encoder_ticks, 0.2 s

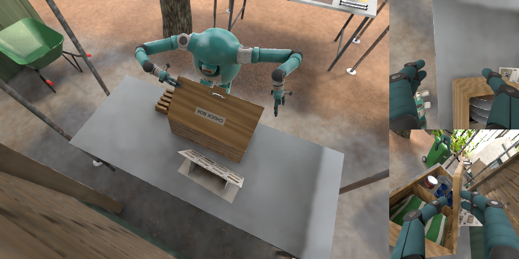R joints 72 76 -31 111 142 -45 -6, 478 -78 398, 10 97 -23, 69 10 72, 24, tips 0 -22 145, 12 19 146, -12 20 146. L joints 136 133 -99 125 -100 96 12, 340 557 297, 24 37 -90, 97 -13 20, 109, tips 0 64 145, 12 -63 147, -12 -63 147. Torso joints 423. Base. Camera 1237 396 1382, -44 -22 -87, -40 92 -3
2870,2918,1694,3314,3660,1533,1979,24,0,-22,145,12,19,146,-12,20,146,3595,3557,918,3474,906,3142,2180,109,0,64,145,12,-63,147,-12,-63,147,423,0,0,2048

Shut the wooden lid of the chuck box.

2849,2930,1698,3347,3650,1529,1911,24,0,-22,146,12,17,145,-12,21,146,3597,3558,923,3473,908,3146,2179,109,0,63,146,12,-63,147,-12,-63,147,422,0,0,2048
